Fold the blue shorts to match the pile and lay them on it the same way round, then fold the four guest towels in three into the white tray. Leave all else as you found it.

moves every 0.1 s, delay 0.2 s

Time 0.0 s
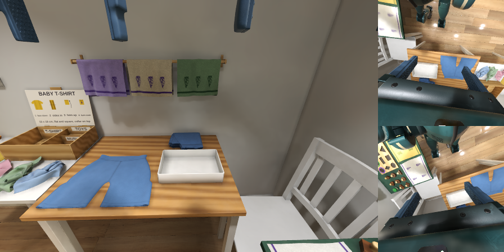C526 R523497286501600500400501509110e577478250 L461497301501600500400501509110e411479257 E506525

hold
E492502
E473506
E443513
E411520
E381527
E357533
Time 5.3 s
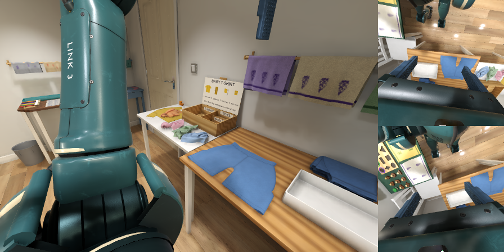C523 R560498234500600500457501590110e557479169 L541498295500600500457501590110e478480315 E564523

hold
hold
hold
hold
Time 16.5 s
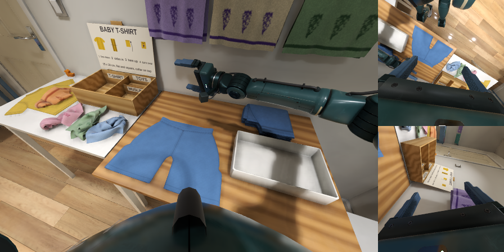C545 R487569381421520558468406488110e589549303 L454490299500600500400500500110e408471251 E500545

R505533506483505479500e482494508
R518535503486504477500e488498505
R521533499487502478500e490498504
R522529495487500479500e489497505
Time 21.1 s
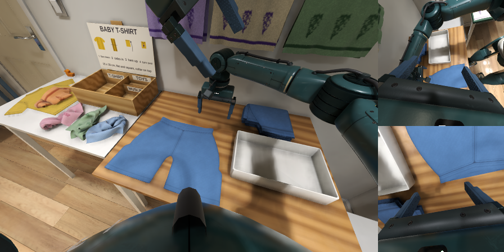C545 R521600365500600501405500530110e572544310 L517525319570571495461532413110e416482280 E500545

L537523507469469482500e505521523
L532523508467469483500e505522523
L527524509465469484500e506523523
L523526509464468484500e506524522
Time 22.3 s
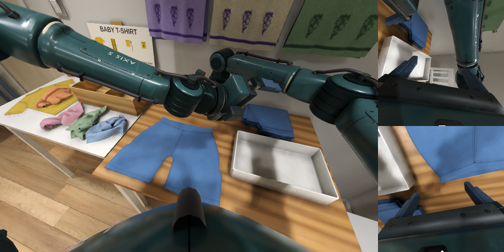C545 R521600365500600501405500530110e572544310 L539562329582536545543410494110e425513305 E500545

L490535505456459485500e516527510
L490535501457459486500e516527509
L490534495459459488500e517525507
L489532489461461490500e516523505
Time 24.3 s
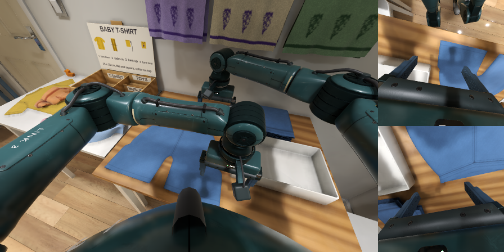C545 R521600365500600501405500530110e572543310 L520600294500600501405500531110e446550311 E500545

L500500500
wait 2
R499505501499500500490 L499505500500500500490
R498511501499500500480 L498511500500500500480
R498516501 L497515500
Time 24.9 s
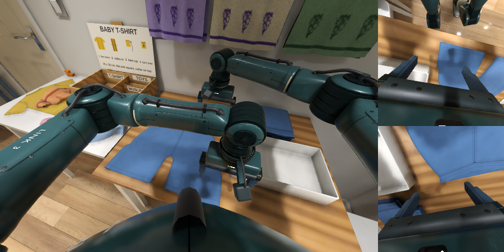C545 R521600365500600500405500531110e572544310 L520600294500600500405500530110e446551311 E500545

R498518501500500500481 L497518500500500500483
R497520501 L498520499
R497522502500500500489 L497522499500501500489
R497524502 L496523500
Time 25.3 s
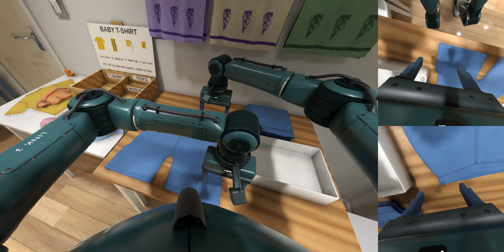C545 R520607366500600499405500531080e570548310 L519607294500600500405500530080e445555310 E500545

R497524502500500500489 L496524500500500499489
R496524501 L496524500
R496523501501500499488 L496523499500500500489
R497521501 L497520500
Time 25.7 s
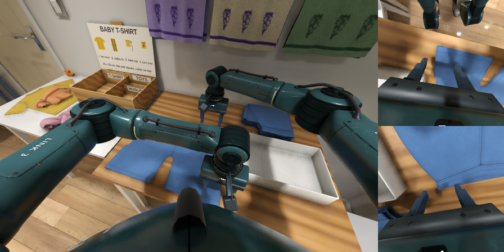C545 R519617367500600499405500531060e566553310 L517617294500600500405500531060e443560309 E500545

R498518502500500500489 L498519500500500500489
R498516502 L498516500
R497513501 L498513499
R499508500 L498507500
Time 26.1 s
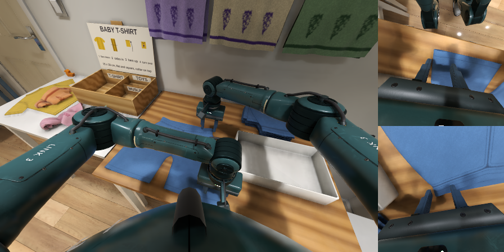C545 R518625367500600499405501530040e563557310 L516625294500600500405500531040e442564308 E500545

L499503500
R500500500
hold
hold
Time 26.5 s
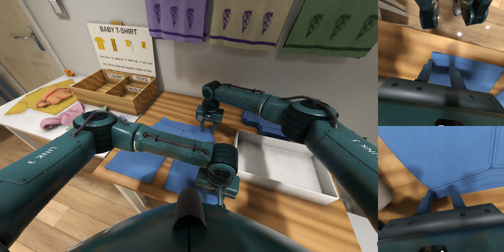C545 R517628367500600500405500531040e562558310 L516628294500600500405500531040e442565308 E500545

R500501501 L500501500
R500503501 L500503500
R499505500 L500505500
R499506500 L500505500
R500507500 L499505501
R500508500 L499504501
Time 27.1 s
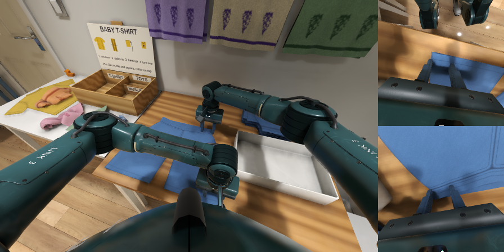C545 R517629368500600500405500531040e562559310 L516629294500600500405500531040e442566308 E500545

hold
R500508500 L500504501
hold
hold
R500505500499501499495 L499503501500500499494e498498501
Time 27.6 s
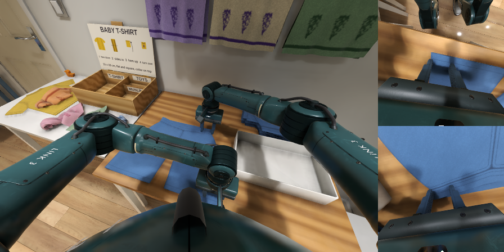C545 R517629368500600500405500530040e562559310 L516630294500600500405500531040e442566308 E500545

R499503500499501499490 L498503501500500499490
R499503501 L497502501
R500503501500500499496 L498502500499500500495
R499503501 L498503501
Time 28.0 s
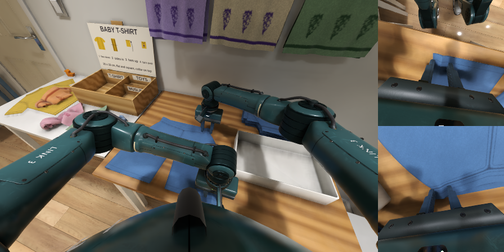C545 R516628368500600500405500531030e561559310 L515630294500600501405500531030e441565308 E500545

R499503500500500500495 L498503501500500500495
R499503501
R499503501499500499495 L498502500500500500496
L497502501
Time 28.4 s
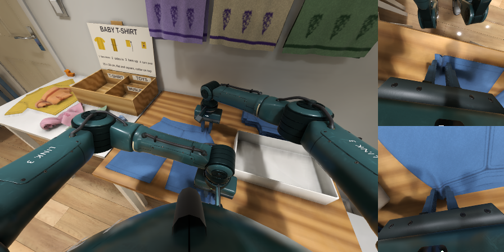C545 R516628368500600500405500531022e560559310 L514630294500600501405500531021e441565308 E500545

R499503500500500500496 L497503501499500500495
R498503501
R498503501500500500493 L498503500499500500493
L497503500
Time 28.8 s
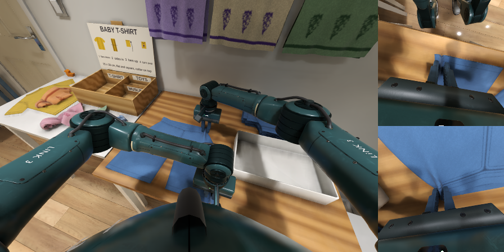C545 R515628369500600500405500531014e559559310 L514630295500600500405500531013e440565308 E500545

R500503501 L497503501500500500500
hold
hold
L498503500500500500507
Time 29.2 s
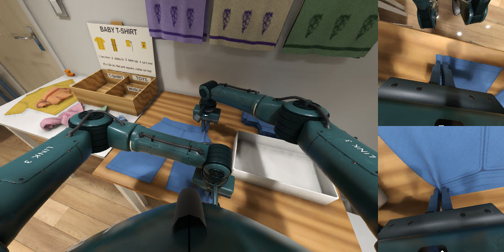C545 R514628369500600500405500531007e558559310 L513630295500600500405500531006e439565308 E500545

L498503500500500500490
hold
hold
hold
hold
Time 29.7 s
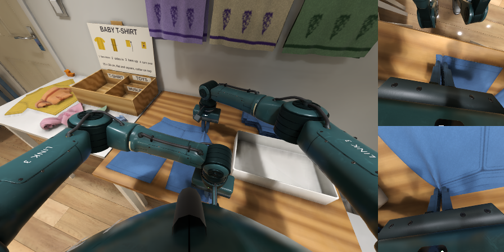C545 R514628369500600500405500531007e558559310 L513630295501600501405501531005e439565308 E500545

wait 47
R498499501 L498493500499500500500
R497494501 L497484501499500499500
R496490502 L495477502499500498500
R496487501 L493476501
R495487501 L492476502499500498500
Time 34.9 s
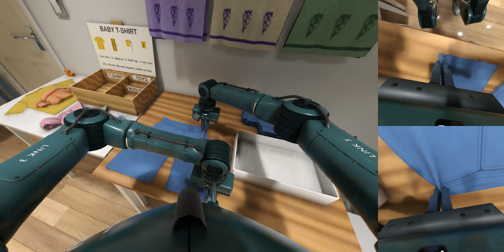C545 R513626369500600499405500531006e558558310 L512624295502600500405502531005e436562308 E500545

R495488502e495490503 L491475503
R495488503 L489474504499500498500
R494486503 L487473504499500498500
R493486502 L484472505499500497500
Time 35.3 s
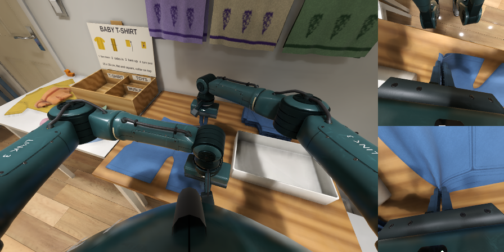C545 R511621370500600500405500531006e556554311 L508613296505600499405505531005e430558309 E500545

R492486503 L481471506499500497500
R491487503 L478473507499500497500e472485496
R491488503 L477476507499500498500e471486495
R491489503 L475479508499500498500e472487493
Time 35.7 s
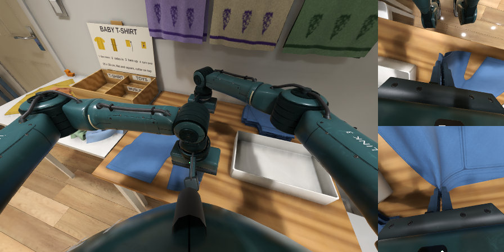C545 R508615371500600499405500531006e553552311 L500602299510600497405510531005e420552308 E500545

R490490504 L474481509499500498500
R488491504 L472483509499500497500
R487492504 L470485509499500497500
R487493504 L467487510499500498500
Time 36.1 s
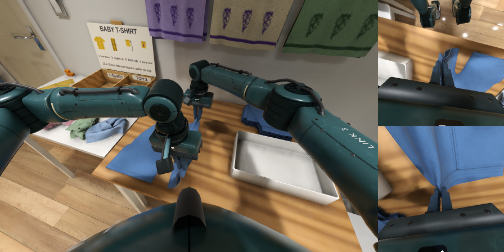C545 R503610372500600500405500531006e547549311 L489593302514599496406514531005e407547304 E500545

R488493504 L468489511499500498500
R492496503 L479494507
hold
hold
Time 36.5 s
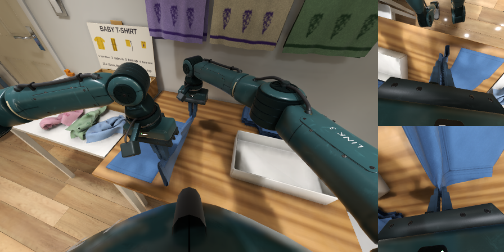C545 R499608373500600499405500531006e539548311 L477588306517598495406518531004e394546297 E500545

hold
hold
hold
hold
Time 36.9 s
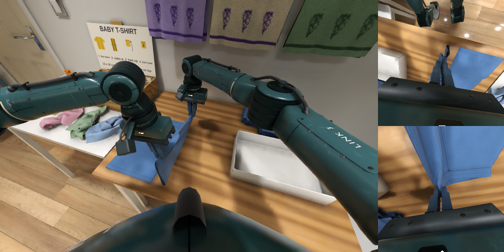C545 R499608373500600500405500531006e539548311 L477588306517598495406517531004e394546297 E500545

hold
hold
hold
hold
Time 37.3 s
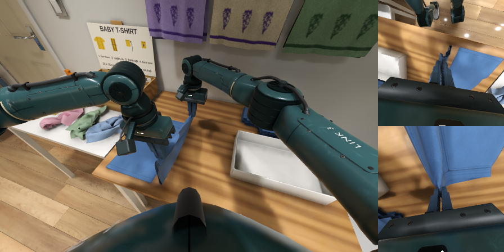C545 R499608373500600500405500531006e539548311 L477588306517598495406517531004e394546297 E500545

hold
hold
hold
hold
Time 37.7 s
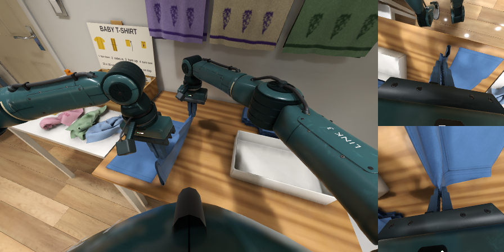C545 R499608373500600500405500531006e539548311 L477588306517598495406517531004e394546297 E500545

hold
hold
hold
hold
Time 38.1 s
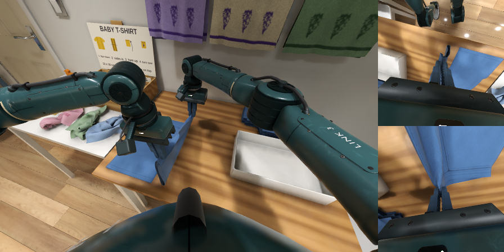C545 R499608373500600500405500531006e539548311 L477588306517598495406517531004e394546297 E500545

hold
R501500500 L501500499
R503500499 L502500499 B501502500
R505500499 L504500498 B501503501
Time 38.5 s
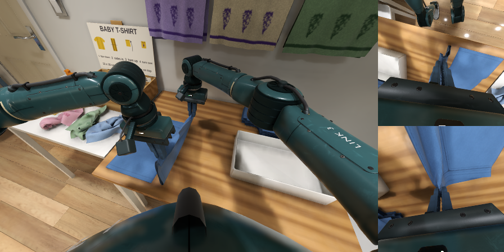C545 R499608373500600500405500531006e539548311 L477588306517598495406517531004e394546297 E500545

R505500499500501500500 L505500498 B502504501
R506500498 L506499498 B502505501
R508500497 L507499497 B503506501
R509501496 L507500497 B504507502
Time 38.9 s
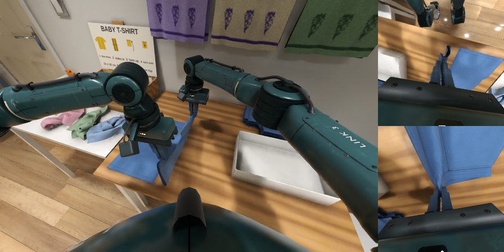C545 R501608373500600500405500531006e544548311 L479588305517599495406517531004e396546299 E500545

R510500496 L509500496499501500500 B504508502
R512500496 L510500496 B504510502
R512500495500501500500 L511500495 B505510502
R513500495 L512500495 B506511503
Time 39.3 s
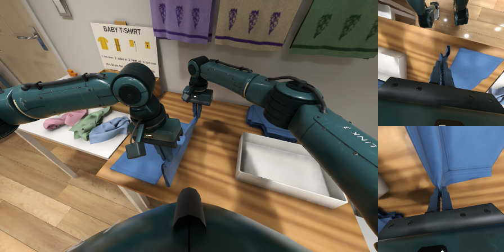C545 R505608371500600500405500531006e551548312 L483588304516598494407517531004e400546301 E500545

R515500495e520496500 L513500495 B506511503
R516500494 L514500494500501499500 B506512503
R516499493500501500500 L514499493 B506513503
R517500493 L515500493500501500500 B507514503
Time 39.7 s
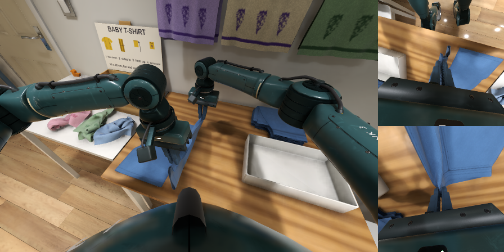C545 R511608369500600500405500532006e560547312 L488588302517598494407518532004e405546303 E500545

R517501493 L515500493 B507514503
R518500493 L516500493500501500500 B507514503
R519500492500501500500 L517500492 B507515503
R518500492 L517500492 B507516504
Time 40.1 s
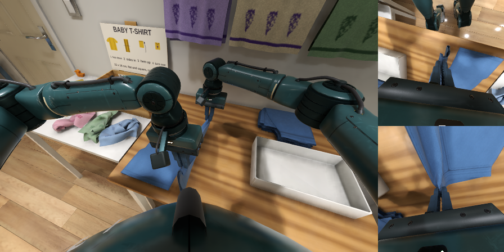C545 R518608365500600500406500533006e569548310 L495588299516598494407517533004e411546306 E500545

R518501492 L517499492 B508516504
R519500492 L517499492500501500500 B508515504
R520500492500501500500 L518500492 B508515503
R520500492 L518500492500501500500 B508516504
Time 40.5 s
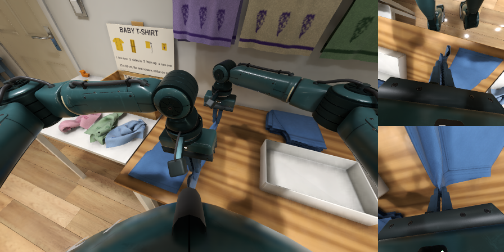C545 R526608362500600500406500534006e578548308 L502588295516599494407517534004e419546309 E500545

R519499492500501499500 L517500492500501499500 B508516504
R519499492 L516500492 B508516504
R519500492500501500500 L517500492 B507516503
R519500491e518498491 L517499492500501500500e520495502 B507516503
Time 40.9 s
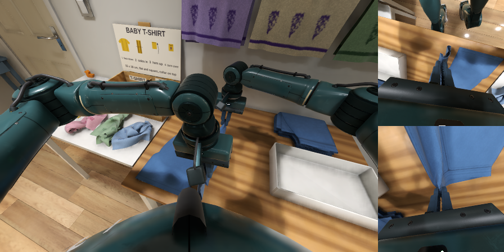C545 R534608358501600500406501535006e586548305 L509588292517598494408518535004e427546311 E500545

R518500492e517496491 L516499492 B507515503
R518500492 L516500492 B508514504
R517501492500501500500 L516500493 B507514504
R516500492 L515499493499501500500 B507514503
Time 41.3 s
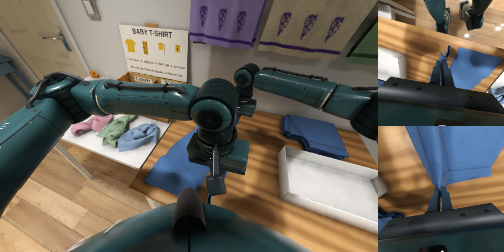C545 R542608355500600500407500536006e593547301 L516588289516599494408517536004e435545312 E500545

R515500493 L513499493 B506513503
R515500494 L513500493 B506512503
R514500494 L513500494 B505511503
R512499494500501500500 L511500494500501499500 B505510502
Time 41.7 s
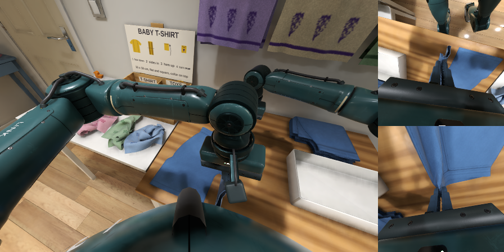C545 R548608352500600500407500537006e599547297 L522588286516598493408517536004e442545311 E500545

R512500494 L510500494 B505510502
R511500495 L509500495 B505509502
R509500496 L509500496 B504508502
R508500496 L508500496 B503507501
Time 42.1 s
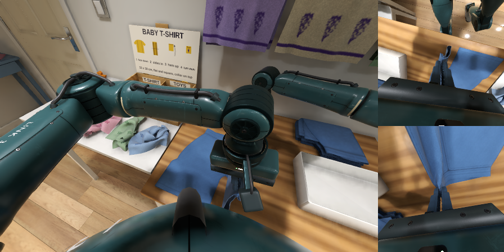C545 R553608349500600500407500538006e603547294 L527588284517598493409518537004e446545311 E500545

R507500497 L506500496 B503506501
R505500498500501500500 L505500497 B502504501
R504500498 L503500499 B502503501
R504500498 L503500499 B501502501
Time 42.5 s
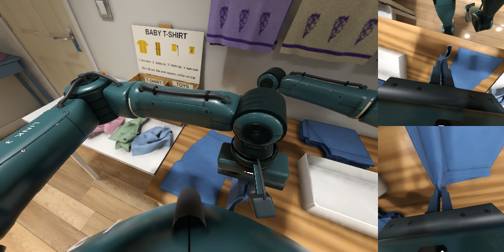C545 R556608348500600500408500538006e605547292 L530588283517598493409518537004e450545311 E500545

L501499499500501500500 B501502500
hold
L500500499
hold
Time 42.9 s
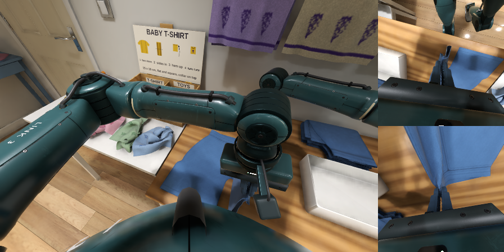C545 R557608348500600500408500538006e606547291 L530588282517598493409518538004e450544311 E500545

hold
hold
R500500500 L500500500
hold
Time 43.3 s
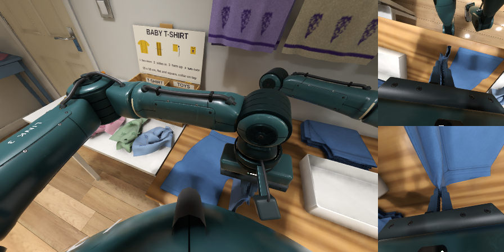C545 R557608348500600500408500538006e606547291 L530588282517598493409518538004e450545311 E500545

hold
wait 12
R493500503499500497500 L488500505499500497500
R486500506498500495500 L476501510498500495500
R482500508497500493500 L469502513497500494500
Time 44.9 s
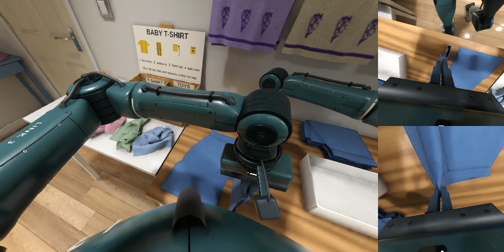C545 R556608348501600499408501538006e604547292 L528588283518598493410519538004e447545311 E500545

R484500508497500493500 L470503512496500494500
R485500507498500493500 L472504511497500494500
R484500507498500493500 L473505511497499494500
R485500506497499493500 L474505510497499494500
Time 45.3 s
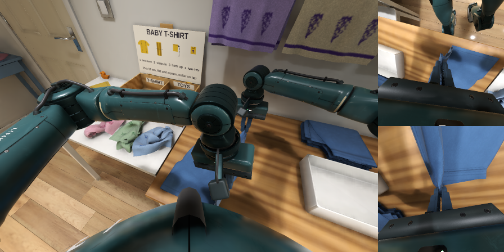C545 R549608351511599495408512538006e595547300 L516590288527596489412529537004e429551310 E500545

R486501506497499493500 L474506510497500494500
R486502506498500493500 L475509510497500493500
R486503506498500493500 L476511510496500493500
R486505506497500493500 L475514510496500492500
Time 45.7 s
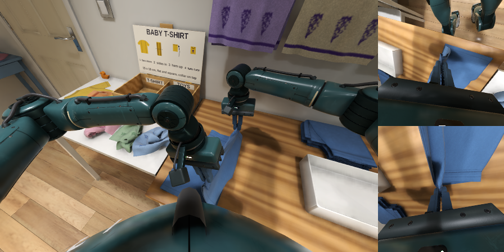C545 R543608353521597491410522537006e584547305 L506592292536592485415539535004e412556305 E500545

R486508506497500493500 L475516509497500492500
R487510505497500492500 L476520509497500493500
R488510505498499493500 L479520508497500493500
R490511505498499493500 L482521507497500493500
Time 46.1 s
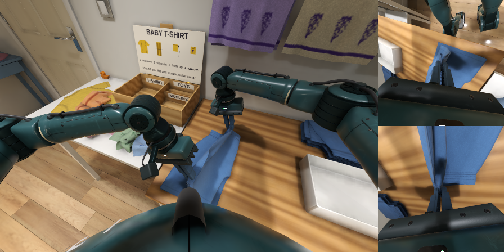C545 R537611356531594487413533536006e572548310 L495599297546587481420550533004e396563295 E500545

R491511504497500493500 L485520506497500493500
R492510503497500494500 L487521506497500493500
R494510503498500495500 L488520505497500494500
R495511503499500495500 L490520504497500495500
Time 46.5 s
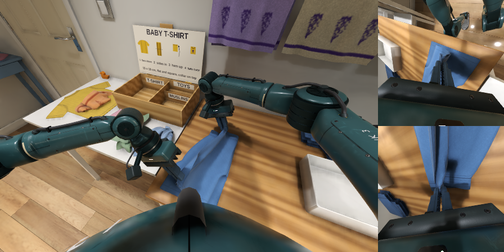C545 R533616357540590483416543534006e560551311 L489608299555580478426560531004e388568286 E500545

R495511503499500495500 L491521503498500496500
R495511502499500495500 L492521503498500496500
R496511501498499496500 L493522502498500495500
R497511501498499496500 L495522501498500495500e497507491
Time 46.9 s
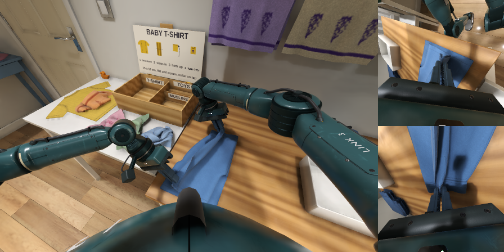C545 R531620358546587481420550533006e550555311 L485617301561576475430565528004e384572280 E500545

R499511501499500496500 L497521501498500495500e499507493
R499507501500500497500 L499513500
hold
hold
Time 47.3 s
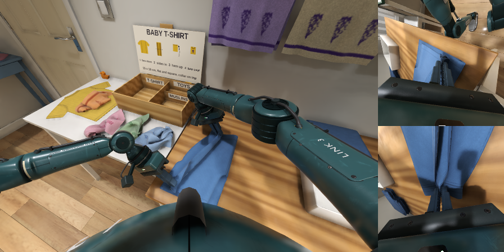C545 R530624359550584479422554532006e542558309 L484625302566571473435571527004e384575277 E500545

hold
R502499500 L508487496
R503497499 L515476492
R503497499 L516477492
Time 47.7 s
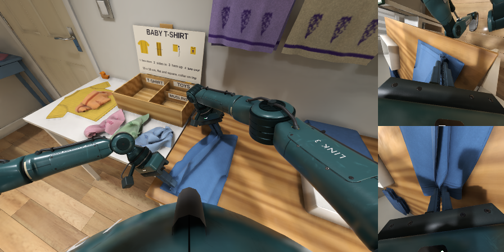C545 R530624359550584479422554532006e542558309 L485623301565571473434571527004e384574277 E500545

R502498499 L510488495
R501500500 L505502497
R501501500 L501514498
R501503499 L499521499
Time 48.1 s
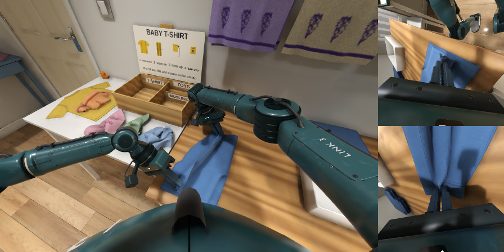C545 R531623358550584480422554532006e544557310 L489618299565571473434570527004e386574280 E500545

R501503499500500500504 L498520500500500500510
L499513500500500500506
R502500500500500500512 L500505499500500500516
R503499499 L501500499
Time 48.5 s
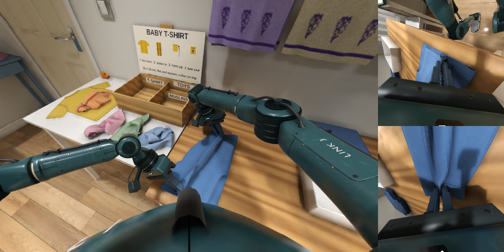C545 R532624358550584479422554532010e544558310 L489625298565571473434571527011e386577278 E500545

R503498499500500500511 L503498499500500500517
R504497498 L503498499
R504497498499500500511 L503498499500500500512
R506496498 L504496498
